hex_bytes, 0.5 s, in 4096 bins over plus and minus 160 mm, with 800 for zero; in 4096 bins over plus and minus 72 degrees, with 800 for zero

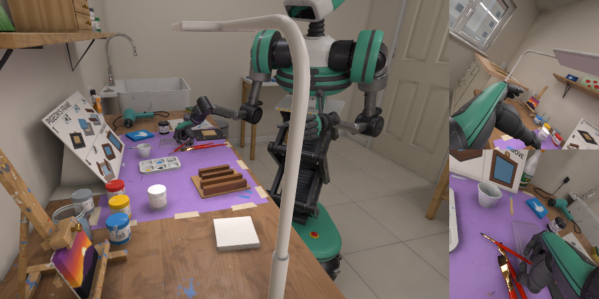R -179 468 1094, -1 100 -1, -87 0 48, 6, tips 17 31 106, 18 62 107, 6 43 74, -10 40 66, -22 39 60. L 195 261 778, -98 12 -18, -13 35 93, 96, tips 15 12 123, 21 -106 124, 4 -106 125, -13 -107 122, -28 -104 102. Base. Camera 1223, 0 41 91, 100 -1 0

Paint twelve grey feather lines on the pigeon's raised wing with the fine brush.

7F97F57DB800800800FFF80084180A8037BB808800800800800800800800800800800800800800800800000800800800800800800800800800800800800800800800800800800
